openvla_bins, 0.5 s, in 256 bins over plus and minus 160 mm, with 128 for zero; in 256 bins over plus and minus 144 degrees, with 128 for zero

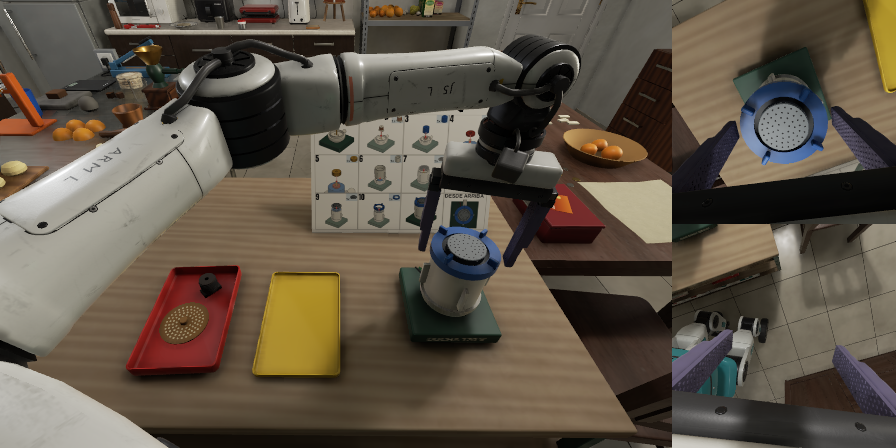R 391 96 51, 0 76 66, 89 30 -34, 128. L 204 39 490, 0 76 65, -97 -17 20, 119. Base. Head 27 41. Camera 509, 0 -76 -66

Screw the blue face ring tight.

128 128 128 128 128 128 255 128 128 128 128 96 101 236 128 128 128 128 128
